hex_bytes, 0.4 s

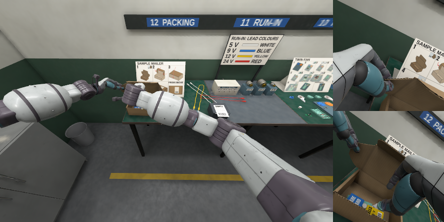R -168 479 582, 1 94 34, 1 -34 94, 17, tips 21 32 153, 23 84 155, 8 54 93. L -328 463 686, 72 58 38, 47 0 -88, 0, tips 21 -50 153, 26 -67 155, 9 -55 79. Base. Head 0 46. Camera 646, 0 72 70, 100 0 0

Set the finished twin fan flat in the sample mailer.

7E073A8C4AA98127FDDC5800800800800800800800800800800800800800800800FFF800800800800800800800800800800800800800800
